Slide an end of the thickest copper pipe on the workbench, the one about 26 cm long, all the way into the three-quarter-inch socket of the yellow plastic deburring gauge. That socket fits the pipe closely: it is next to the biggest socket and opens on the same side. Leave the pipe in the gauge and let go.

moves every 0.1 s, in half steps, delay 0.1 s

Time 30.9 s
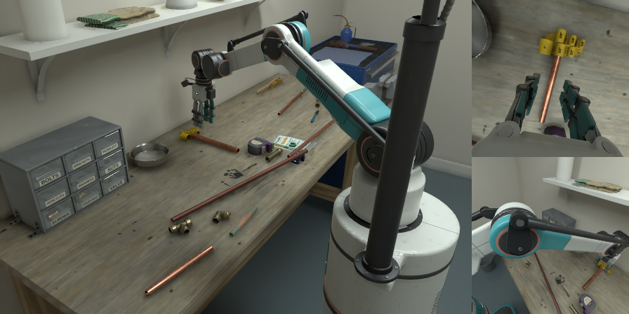C529 R468668634494600504560500580050e537568536

hold
hold
hold
hold
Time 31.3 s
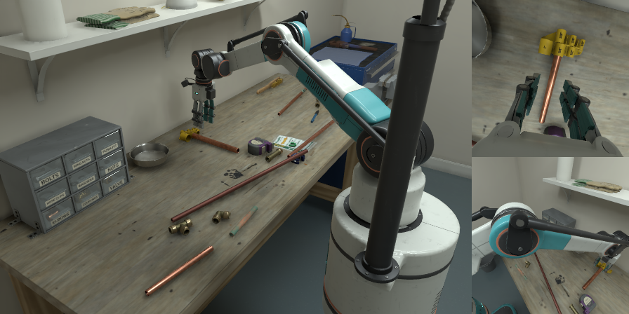C529 R468668634494600504560500580050e537568536

done
